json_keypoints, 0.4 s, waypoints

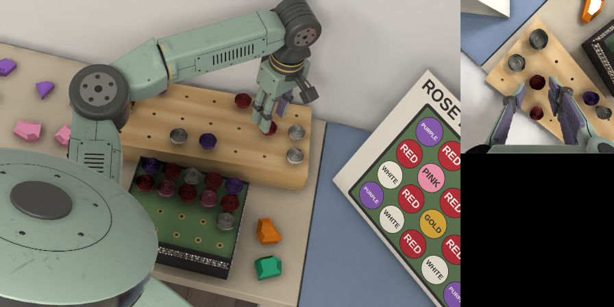R 807 25 113, -1 0 -100, -95 32 1, 42. Base. Camera -137 -300 1261, 56 23 -79, 54 -83 13
{"arm": {"points": [807.7, 25.4, 232.8, 836.4, 15.1, 112.7, 777.4, 34.8, 113.0]}, "base": [0.0, 0.0, 0.000]}

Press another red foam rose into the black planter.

{"arm": {"points": [807.1, 24.7, 226.9, 836.6, 14.5, 107.0, 777.7, 34.3, 106.9]}, "base": [-0.1, 0.1, 0.000]}
